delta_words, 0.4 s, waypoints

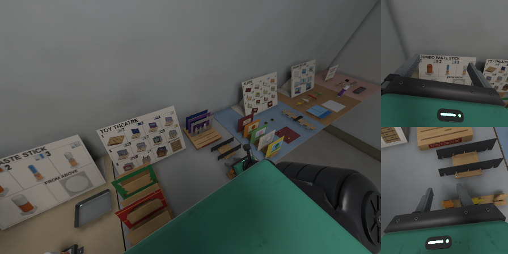R 222 630 345, -33 74 58, 87 -1 50, 54. L -655 247 19, -39 29 88, 92 5 39, 110. Base. Head -30 46. Camera 729, 0 72 70, 100 0 0

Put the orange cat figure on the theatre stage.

R right 8 down 9 near 14 tipaway 0 L away 1 B500500500
